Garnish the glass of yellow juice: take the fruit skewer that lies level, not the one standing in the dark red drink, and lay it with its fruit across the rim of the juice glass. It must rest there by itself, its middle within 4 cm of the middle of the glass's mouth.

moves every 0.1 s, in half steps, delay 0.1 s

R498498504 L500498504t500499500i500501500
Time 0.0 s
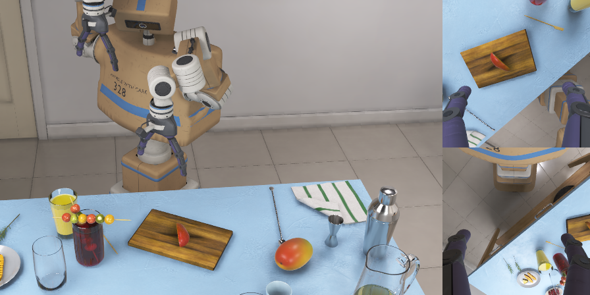C534 R418711678500600500581500442126t500426646i500574647e402678740 L472744598500600500419500558126t500575646i500426647e490683652

L494498501t500488500i500512500
L487498495498502500500i500512500
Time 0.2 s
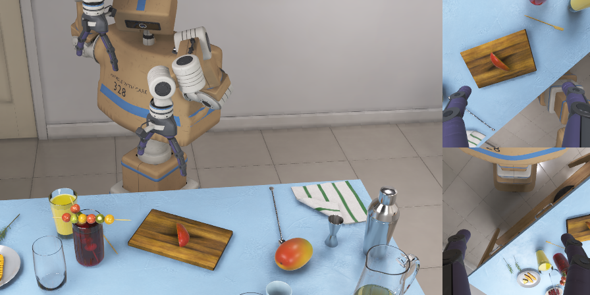C534 R418711678500600500581500442126t500426646i500574647e402678740 L472744597500600500419500558123t500570647i500430647e490684651

L479498490496506502500t500490500i500511500e497506494
L473496487493510507500t500493500i500511500e492502499
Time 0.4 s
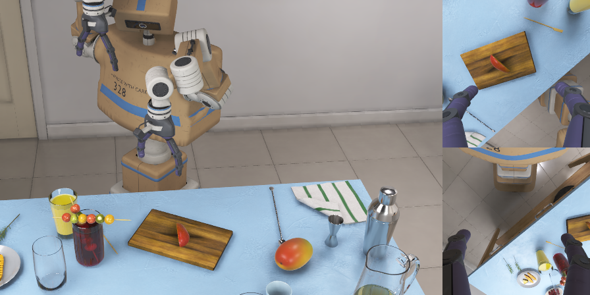C534 R418711678500600500581500442126t500426646i500574647e402678740 L470744596499600499420500560107t500562646i500439647e490684651

L468496485489514509500t500494500i500511500e486502503
L468496483487518509500t500495500i500511500e482504504
